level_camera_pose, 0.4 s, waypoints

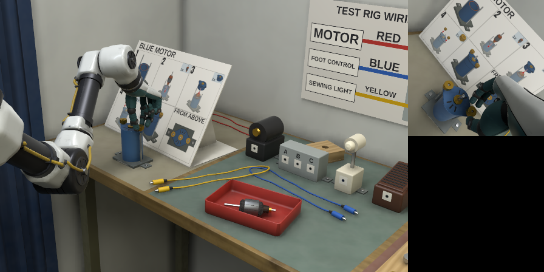R -161 497 1307, 0 100 0, 46 0 89, 23, tips 15 28 124, 24 66 125, 6 66 126, -10 41 66, -21 39 59. Base. Camera 1477, 1 38 93, 100 -2 0
R460624577500600500546500589023t500500500i500500500m500500500r500500500l500500500 B500500500

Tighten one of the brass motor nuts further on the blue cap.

R459624577500600500544500590014t500504500i500495500m500494500
